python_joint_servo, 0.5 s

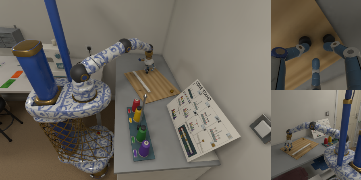R joints -36 67 11 48 -13 51 6, 590 452 891, 19 17 -97, 74 62 26, 35, tips 0 -24 146, 23 13 147, -23 13 146. Torso joints 578. Base. Camera 274 -671 1603, 13 74 -66, 99 -10 9
arm.servo_j([-0.623, 1.174, 0.200, 0.839, -0.220, 0.886, 0.101])
arm.gripper.move(0.035)
arm.move_thumb(0.000, -0.024, 0.146)
arm.move_index(0.023, 0.013, 0.147)
arm.move_middle(-0.023, 0.013, 0.146)
torso.move(0.578)
base.move(0.000, 0.000, 0.000)

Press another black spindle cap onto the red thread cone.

arm.servo_j([-0.610, 1.098, 0.196, 1.001, -0.221, 0.804, 0.117])
arm.gripper.move(0.041)
arm.move_thumb(0.000, -0.031, 0.148)
arm.move_middle(-0.023, 0.013, 0.147)
